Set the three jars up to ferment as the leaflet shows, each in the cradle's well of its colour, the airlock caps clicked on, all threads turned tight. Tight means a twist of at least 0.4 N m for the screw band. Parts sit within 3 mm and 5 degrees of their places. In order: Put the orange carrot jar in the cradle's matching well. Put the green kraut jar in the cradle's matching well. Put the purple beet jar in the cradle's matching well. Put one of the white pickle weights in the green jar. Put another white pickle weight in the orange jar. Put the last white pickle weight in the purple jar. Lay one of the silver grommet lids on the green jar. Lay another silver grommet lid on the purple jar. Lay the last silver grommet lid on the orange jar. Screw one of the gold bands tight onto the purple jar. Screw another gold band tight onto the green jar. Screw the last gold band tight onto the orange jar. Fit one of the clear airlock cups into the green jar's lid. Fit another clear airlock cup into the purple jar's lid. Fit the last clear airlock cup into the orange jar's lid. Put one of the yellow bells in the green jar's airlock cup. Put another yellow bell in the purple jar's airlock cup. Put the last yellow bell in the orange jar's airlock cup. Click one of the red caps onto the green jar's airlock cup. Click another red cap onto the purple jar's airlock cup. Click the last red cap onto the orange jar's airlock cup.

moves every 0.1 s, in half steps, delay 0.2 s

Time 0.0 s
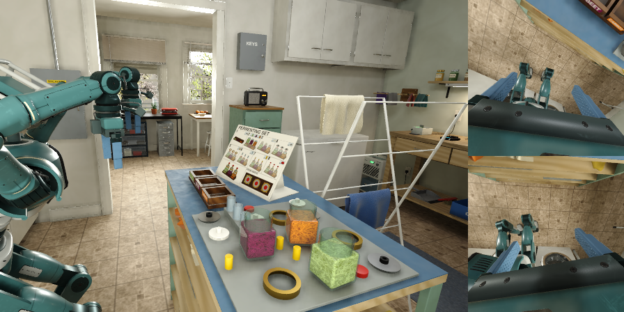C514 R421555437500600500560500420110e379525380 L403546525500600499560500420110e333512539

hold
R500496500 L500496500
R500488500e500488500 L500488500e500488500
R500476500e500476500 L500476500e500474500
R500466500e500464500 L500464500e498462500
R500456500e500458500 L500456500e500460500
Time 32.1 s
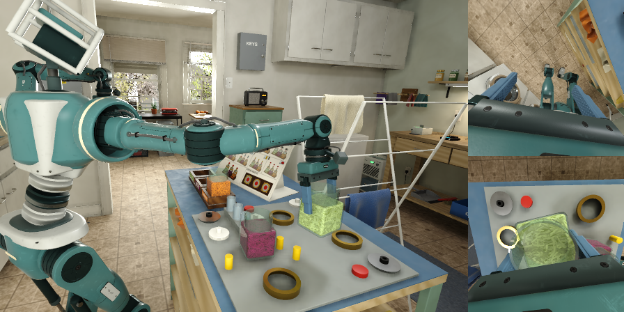C514 R565575422512598483419500442086e490528397 L363546557500600500587500451110e288492549

R463470600500480502500
R461474598500480502500
R461476598500478500500
R459476596500478500500
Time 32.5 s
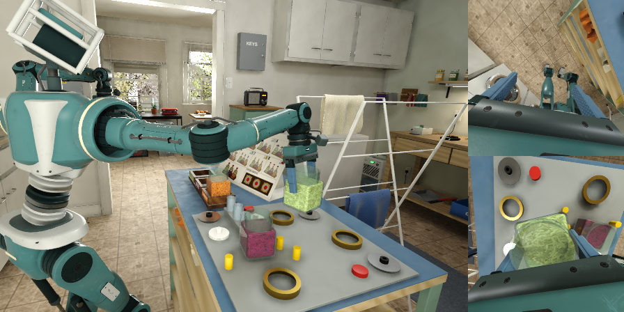C514 R557569445514598485429500429086e494529402 L363546557500600500587500451110e288492549

R457478596500478500500e515502537
R455480597500476500500e516500541
R453482597500476500500e516498545 Le500500500
R452484595500476500500
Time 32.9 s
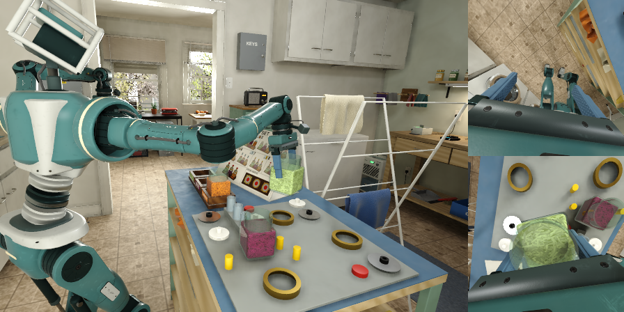C514 R547565465517598488442500418086e497530410 L363546557500600500587500451110e288491549

R450482595502476500500
R448484593500476500500
R446486591500476500500
R446488593500476500500
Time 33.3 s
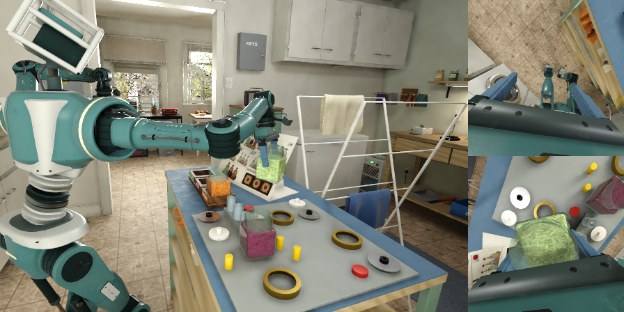C514 R538563482518598491455500411086e499530418 L363546557500600500587500451110e288492549

R444488591500476500500
R442490590500476498500
R442492590502476498500e502496566
R440494588502478500500e498482564 Le500500500
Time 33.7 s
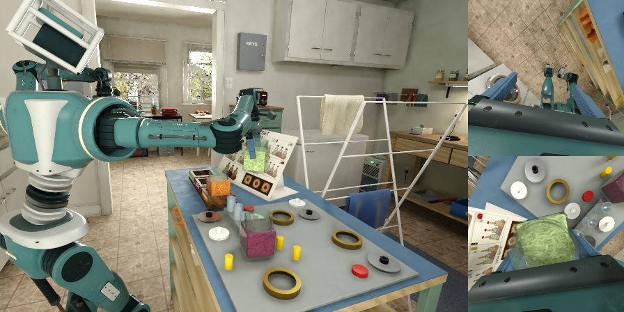C514 R526561502520598494472499404086e501531432 L363546557500600500587500451110e288492549

R438494588500478500500e494472565 Le502500500
R438494586500478500500e490476565
R435494584500476500500e486482568
R435498582500476500500
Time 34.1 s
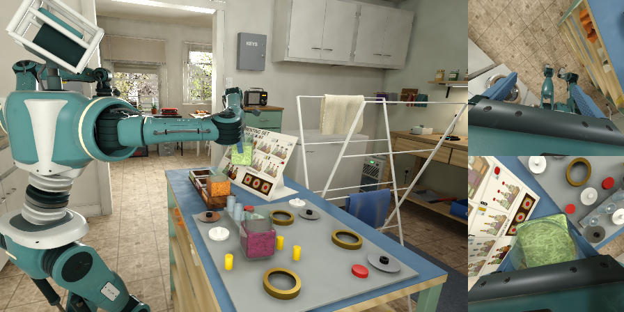C514 R511561523521598498491500400086e500527450 L363546557500600500587500451110e288491549

R433500582500478500500
R431504583502480500500
R431508581502478500500
R429510579500478498500
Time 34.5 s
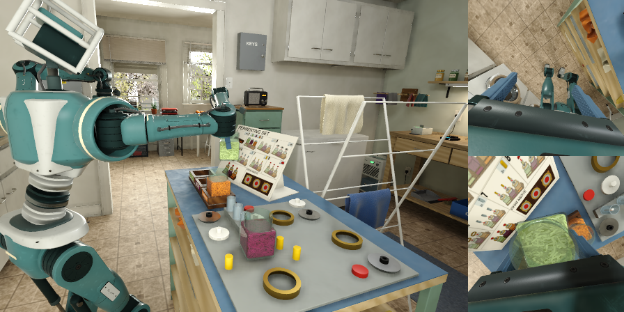C514 R497562540520598501507500400086e496525466 L363546557500600500587500451110e288491549

R429514575500480498500
R428520573502482500500
R428526571502482500500
R432536564500482500500
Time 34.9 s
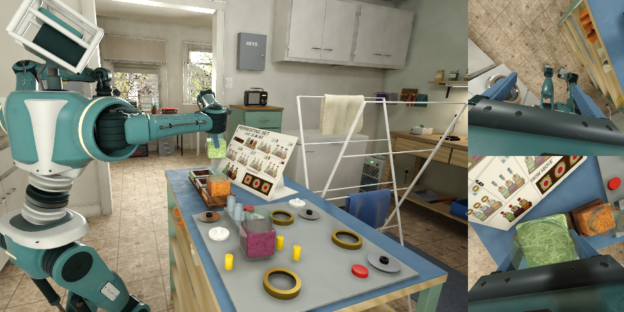C514 R484565554520598504520500402086e490526478 L363546557500600500587500451110e288491549

R437546556500484498500
R455554538502486498500
R472554523502488500500
R489546509
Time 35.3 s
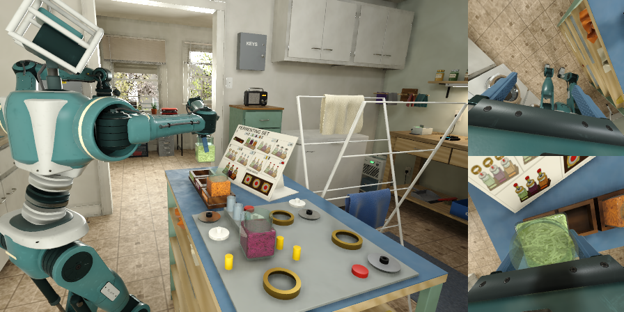C514 R469576568520598507534500406086e479530492 L362546557500600500587500451110e288491549

R496534502500498500500
R498516500
hold
hold
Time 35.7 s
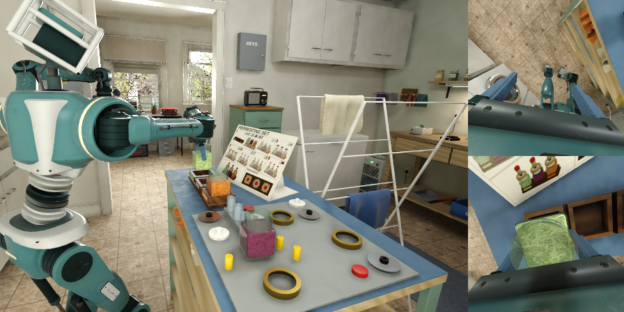C514 R467585570519598508537500407086e478534492 L363546557500600500587500451110e288491549

hold
hold
hold
R500492498
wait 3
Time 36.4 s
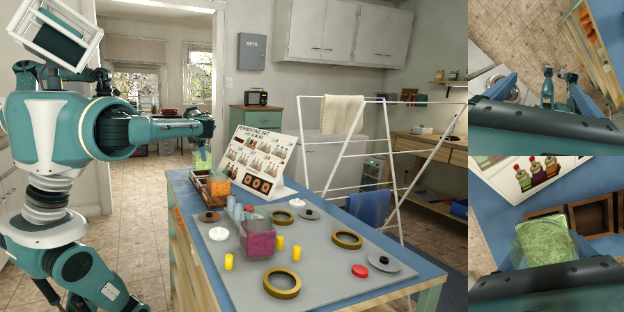C514 R467585569519598508536500407086e478534492 L363546557500600500587500451110e288491549

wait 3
R500498498
R502502498
R504506500
R504506500
R504506500
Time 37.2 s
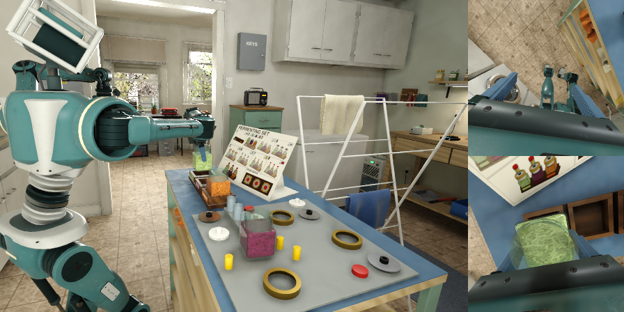C514 R467586569519598508536500407086e478535492 L363546557500600500587500451110e288491549

R504506498
R502506498
R500506500
R500506500
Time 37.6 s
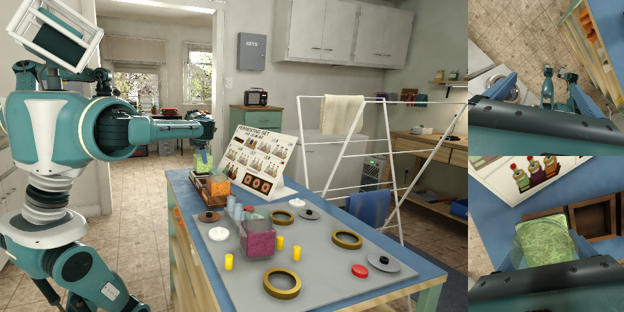C514 R468588569519598508536500407086e478536492 L363546557500600500587500451110e288491549

R500506500
R502506498
R502506498
R500508498
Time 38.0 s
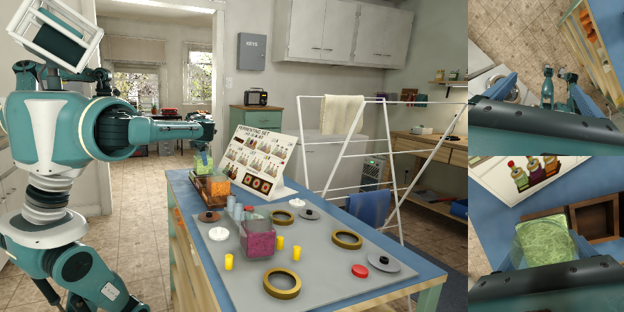C514 R468591569519598508537501407086e478537492 L363546557500600500587500451110e288491549

R500512498
R502514496
R504508496
R502506496
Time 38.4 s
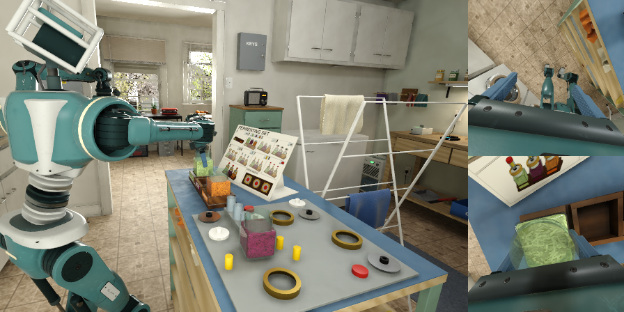C514 R468593570519598509537501407086e478538491 L363546557500600500587500451110e288491549

R502510496
R502510496
R502508496
R502508496
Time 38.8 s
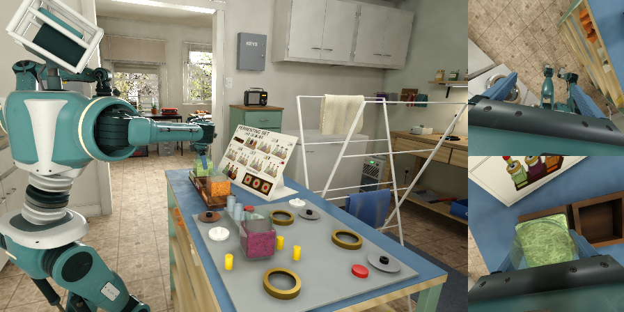C514 R468595570519598509537501407086e478539491 L363546557500600500587500451110e288491549

R502508496
R502508496
R504512496
R500496500500500500500
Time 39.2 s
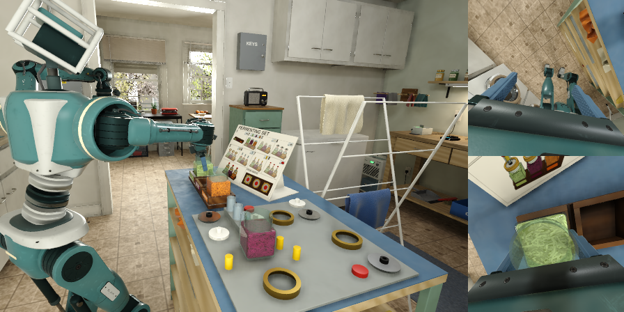C514 R468597570519598509537501407086e478540491 L362546557500600500587500451110e288491549

R502496498
hold
hold
hold
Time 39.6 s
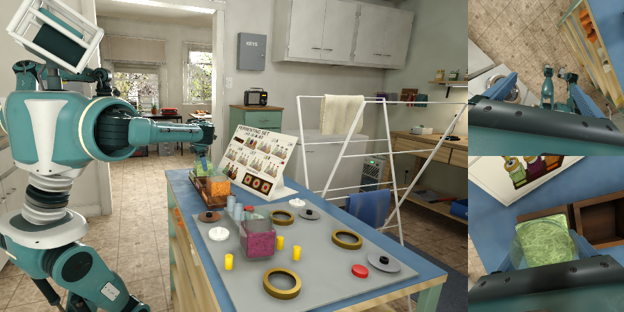C514 R468597570519598509537501407086e478540491 L363546557500600500587500451110e288491549

hold
R502496498498500500516
R504500496
hold
R500504498
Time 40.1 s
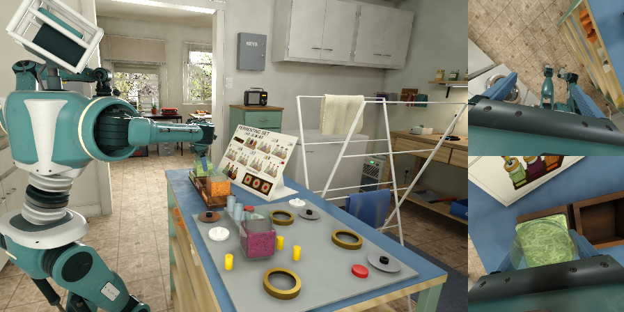C514 R469597570519598508537501407092e478540491 L363546557500600500587500451110e288491549

hold
R498486500
R500462500
R500438500
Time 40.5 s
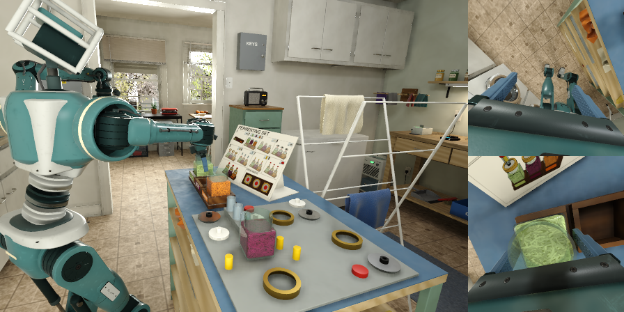C514 R469597569519598508537501407102e478540491 L363546557500600500587500451110e288491549

R498422500
R501418494500502500500
R505426484500506500500
R514442461498512502500
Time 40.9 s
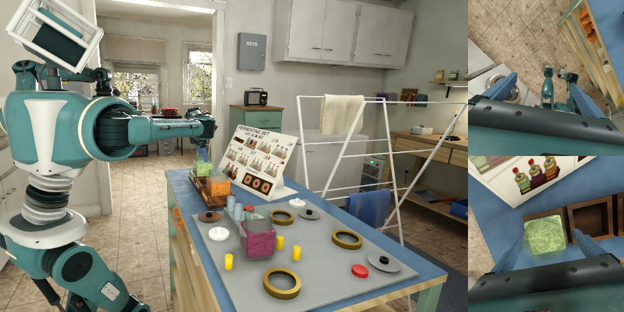C514 R469583569519598508537501407102e479534491 L363546557500600500587500451110e288491549

R524454434498520502500
R534466407498528504500
R540476388498532504500
R545486379498536504500e559492396
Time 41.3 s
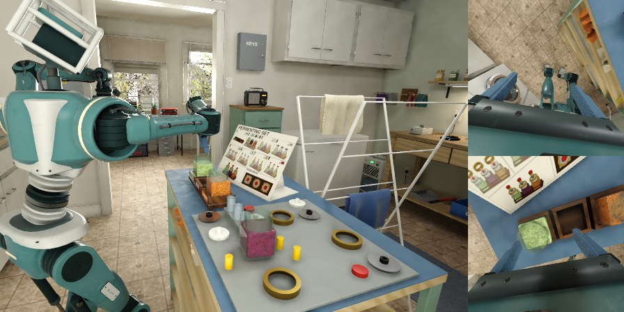C514 R473571559519598506526501403102e484529486 L362546557500600500587500451110e288491549

R545494377499540506500e550490393
R545498377499542506500e542496388
R543502376499542506500e532500387
R543504378499544506500e523504381
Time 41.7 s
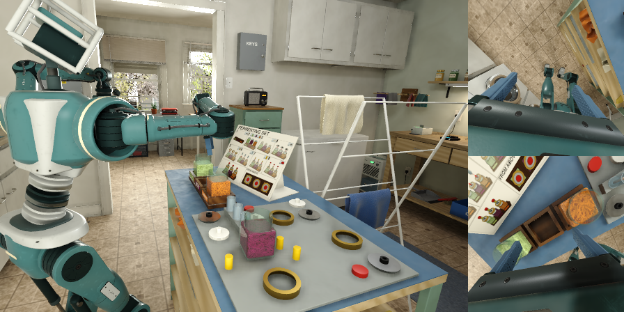C514 R482568534516599501499501400102e496527465 L363546557500600500587500451110e288491549

R545506377499546508500
R545506377501546508500
R543508376501546506500
R543508378500546504500
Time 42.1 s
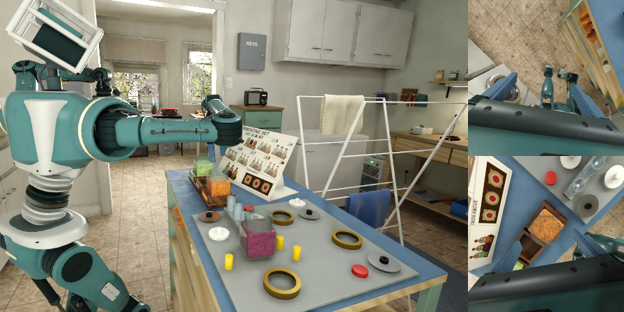C514 R493569505511599497464501407102e501528433 L363546557500600500587500451110e288492549

R543510380503544506500
R545512379503544506500
R543512380502544504500
R543510382502544504500
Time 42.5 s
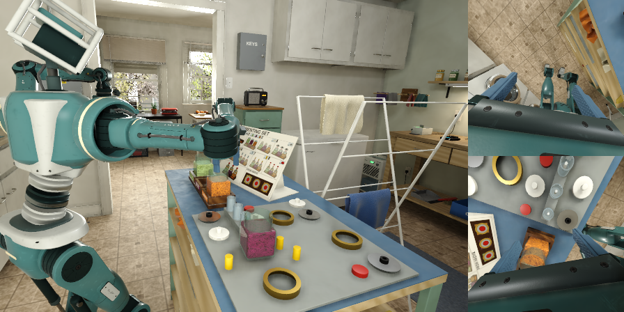C514 R503571479506600496435501424102e495529406 L363546557500600500587500451110e288492549

R543510382502542504500
R545514381502540504500
R543516382504538502500
R542514386504536502500
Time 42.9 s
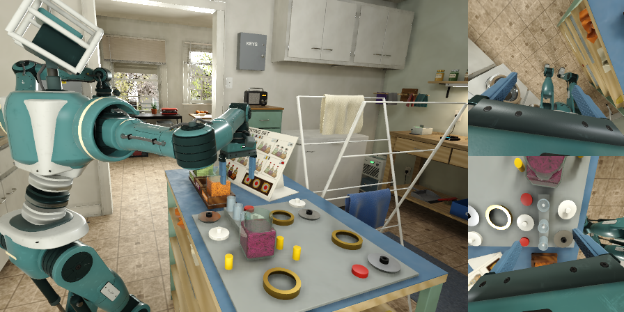C514 R512573457502600497417500445102e486529390 L362546557500600500587500451110e288492549

R539514394502530502500
R534514411502524500500e461504467
R527512427502520500500
R520514450500514500500
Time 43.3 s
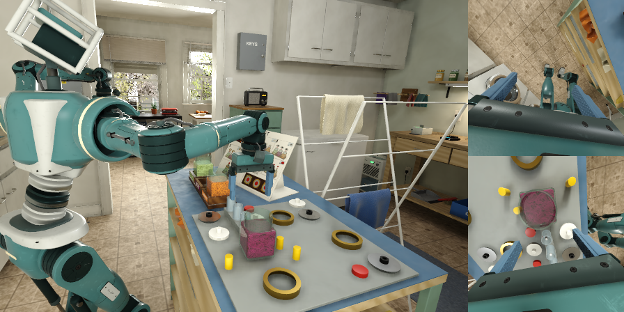C514 R521577432500600500405500468102e471528375 L362546557500600500587500451110e288491549

R509520471
R505516489500502500500
hold
hold
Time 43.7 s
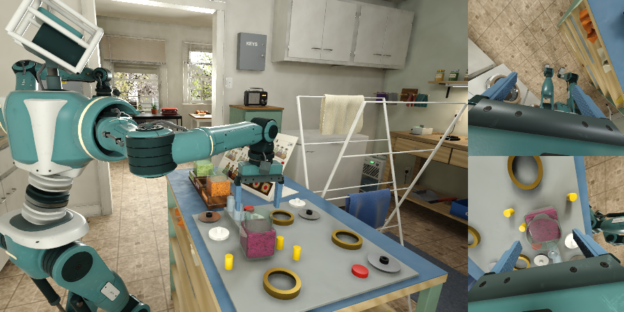C514 R524580424500600500403500474102e468528373 L362546557500600500587500451110e288491549

hold
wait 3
R500502502
hold
hold
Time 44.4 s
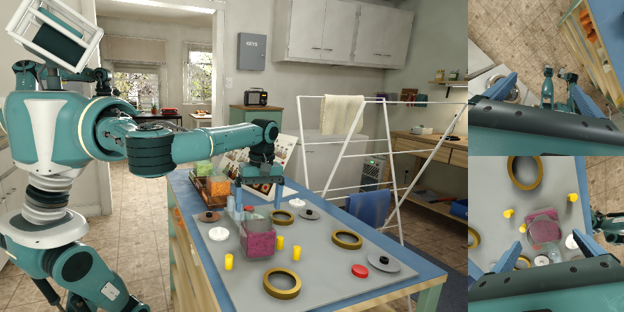C514 R524580424500600500403500475102e468528373 L362546557500600500587500451110e288491549

R500502500500500500508
R500516500
R502532502
R502544502
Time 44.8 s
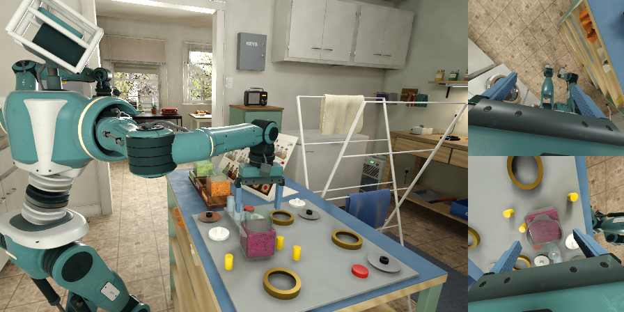C514 R524581425500600500403500475108e468528373 L362546557500600500587500451110e288491549

R502552502500498498500
R500552502
R500548502e506510503
R502540502
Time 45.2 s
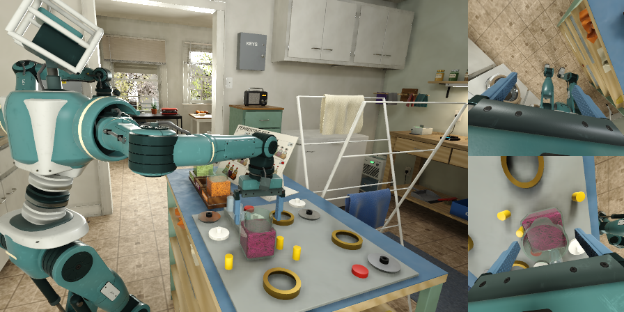C514 R525591425500600500404500474110e469528373 L363546557500600500587500451110e288491549

R502534500500500500500
R500526500
R500518500
hold
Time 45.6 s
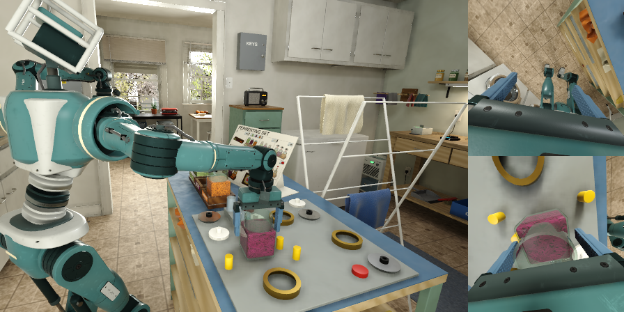C514 R525599425500600500404500473110e470529374 L363546557500600500587500451110e288491549

hold
hold
R498500500500500500460
R500500500500500500460
R500500500500500500460
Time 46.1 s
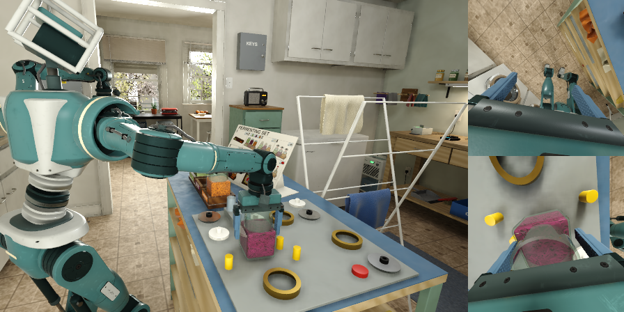C514 R525600425500600500404500474110e470529374 L362546557500600500587500451110e288491549

R500500500500500500460
R500500500500500500460
R500500498500500500490
R500488498500500500490
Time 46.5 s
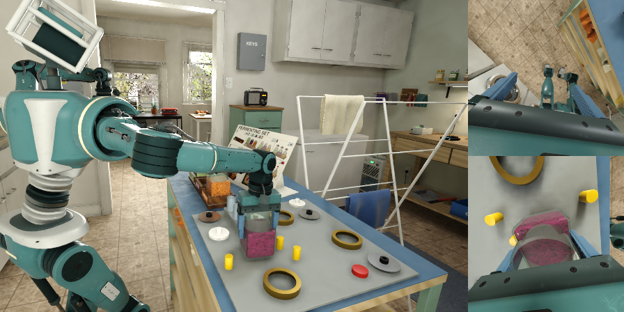C514 R525600425500600500404500473086e470529374 L363546557500600500587500451110e288491549

R500466500500500500490
R494438505500498500500
R485414509500492500500e489500493
R470408521500484500500e489504493
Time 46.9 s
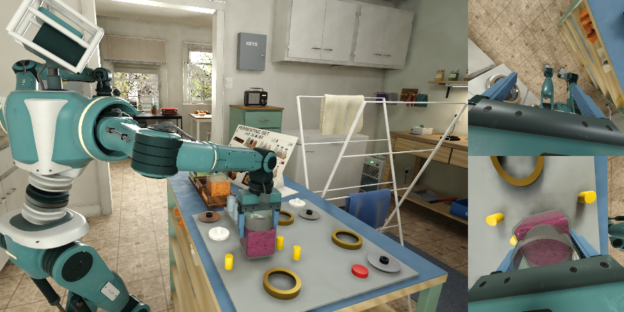C514 R525596425500600500404500473086e469528374 L363546557500600500587500451110e288491549

R455412534502478500500
R442422545502476500500
R433432554500472500500
R431438562500470500500e517502512
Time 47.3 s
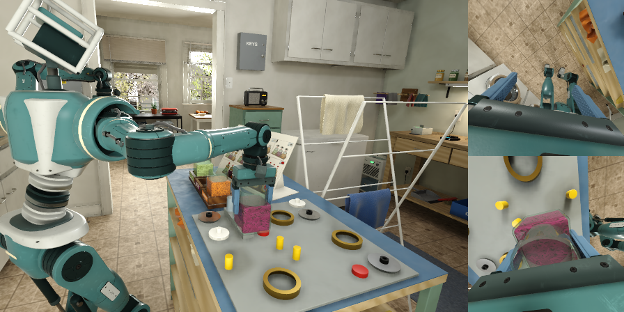C514 R519581429500600500407500464086e468529373 L363546557500600500587500451110e288491549

R432444570500468500500
R434448574500468500500e537488529
R437452578500466502500
R439456582500466502500
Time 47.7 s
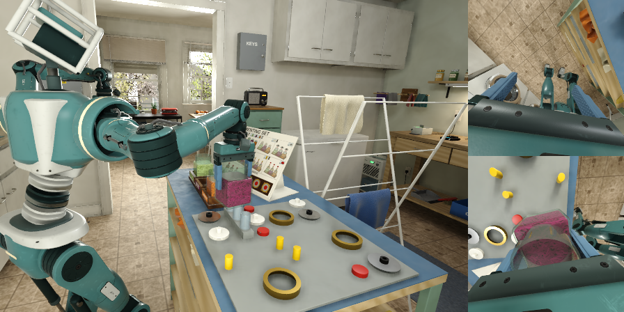C514 R503567443501600500418500443086e473527376 L363546557500600500587500451110e288491549

R442458588502466500500
R446462591502464500500
R450466593500464500500
R455470597500464500500
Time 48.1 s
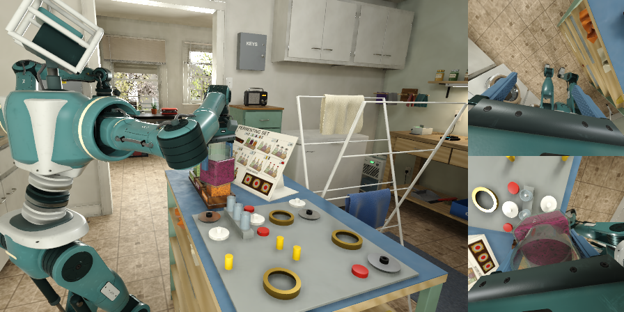C514 R490558460500600500435500424086e486527391 L363546557500600500587500451110e288491549

R461474598500464500500
R467476599500464500500e543498621
R471480603502464500500e531492618
R475486605502464500500e518480613
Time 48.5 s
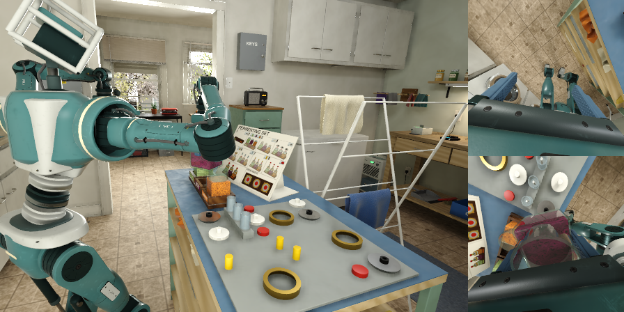C514 R481553480500600499457500410086e499528416 L363546557500600500587500451110e288491549

R480492606500464502500e509472602
R488498606502464500500e500462590
R496506607502466500500e494466587
R501516604502466500500e490480585
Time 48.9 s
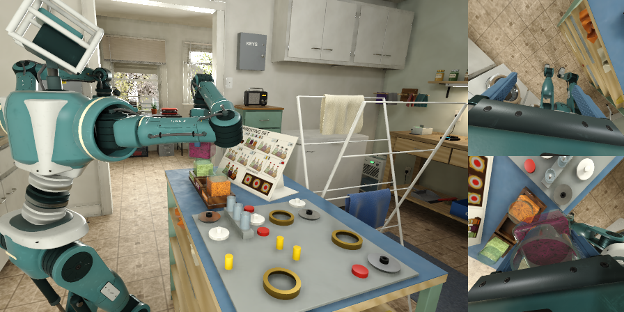C514 R476551503499600499483499401086e501523439 L363546557500600500587500451110e288491549

R507526602502468500500e487496579
R511542593502468498500
R516556585502470498500
R517570573502472500500
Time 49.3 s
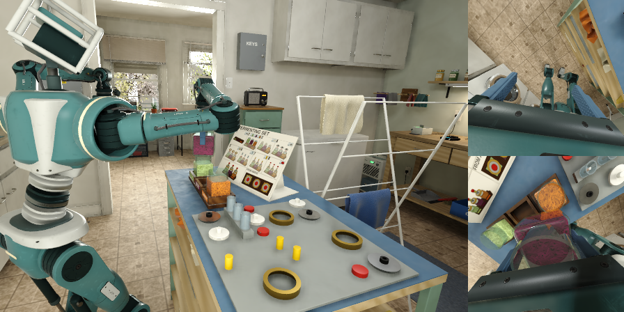C514 R476555522500600499505500400086e499520452 L363546557500600500587500451110e288491549

R517580557502474500500
R513582537500476500500
R510576519500480500500
R507562507500486500500
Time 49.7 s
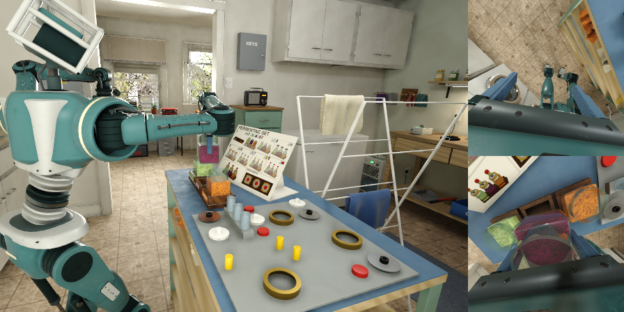C514 R478570538500600500526500403086e496526465 L363546557500600500587500451110e288491549

R506546501502492498500
R502526500
hold
R500496498500500500500
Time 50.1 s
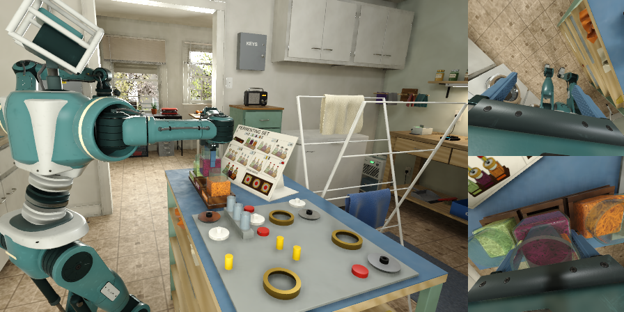C514 R479584541500600500537500407086e496532467 L363546557500600500587500451110e288491549

hold
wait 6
R500498498
R500502498
R498506498
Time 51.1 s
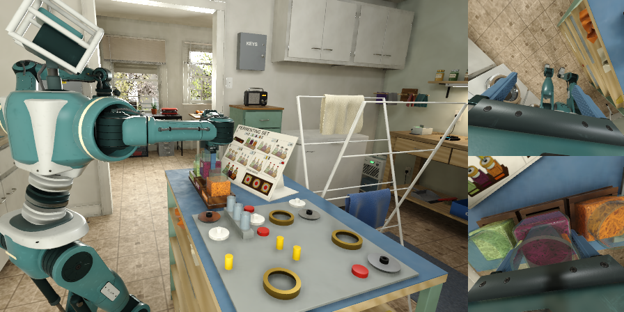C514 R479586541500600500537500407086e496533466 L363546557500600500587500451110e288491549

R498506498
R498508498
R500508498
R500508500
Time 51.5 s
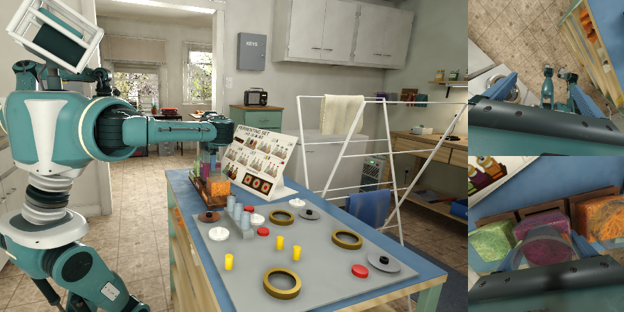C514 R479588540500600500537500407086e496534466 L363546557500600500587500451110e288491549

R500506500
R498506500
R498506500
R500506500
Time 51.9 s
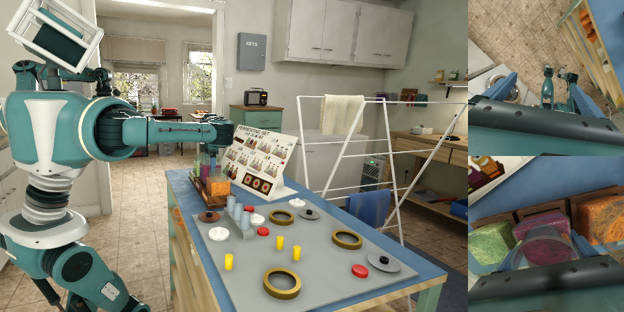C514 R479590540500600500537500407086e496535466 L363546557500600500587500451110e288491549

R500506498
R500506498
R500506500
R500506500
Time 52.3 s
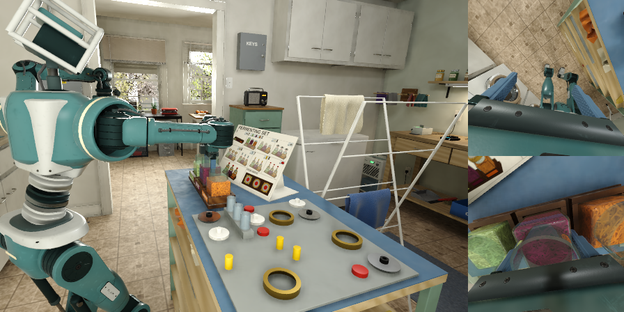C514 R479593540500600500537500407086e496536466 L363546557500600500587500451110e288491549

R498508500
R500506500
R500506500
R500506500
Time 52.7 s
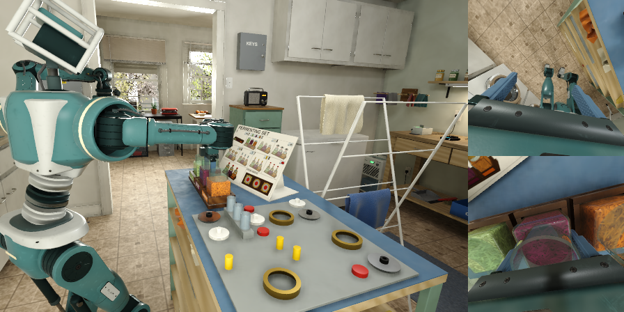C514 R479595540500600500537500407086e496537466 L363546557500600500587500451110e288491549

R500508498
R500506498
R500506498
hold
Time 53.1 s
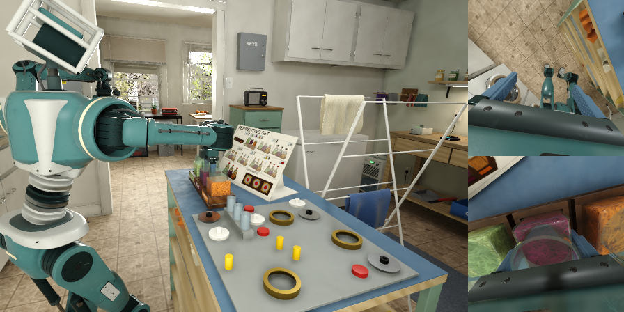C514 R479598540500600500537500407086e496538466 L363546557500600500587500451110e288491549

hold
R500496500500500500500
hold
hold
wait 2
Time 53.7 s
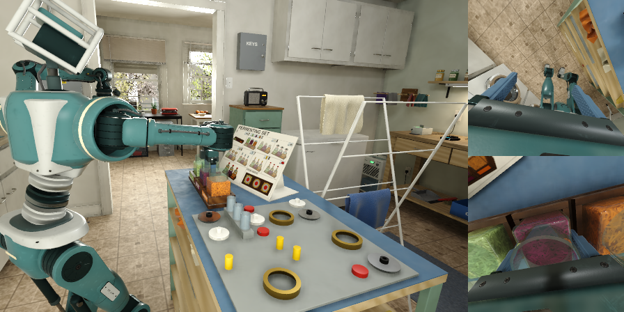C514 R479598540500600500537500407086e496538466 L363546557500600500587500451110e288491549

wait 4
R500500500500500500516
hold
hold
hold
R500496498
